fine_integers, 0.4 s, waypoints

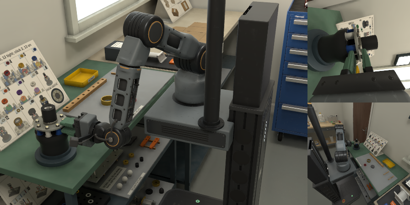R 366 392 956, 100 1 0, 0 0 100, 18. Base. Camera -353 1289 1626, 36 -80 -47, -92 -40 -3
36606,39198,95551,12024,12142,12156,1843,0,0,0

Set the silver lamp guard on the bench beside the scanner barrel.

36657,39205,95541,12021,12146,12159,43,5,0,-5
